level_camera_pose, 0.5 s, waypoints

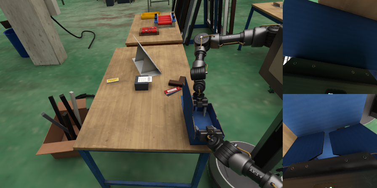R 304 836 724, -1 95 -30, 100 0 -4, 79. L 300 786 575, 4 50 86, -100 0 4, 79. Base. Camera 1633, -6 65 76, 100 9 0
R576709431499595470600500496079 L575697394504550586400500504079 B500500500

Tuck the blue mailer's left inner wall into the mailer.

R576711431499595469600500496079 L577703391503578562400501504079
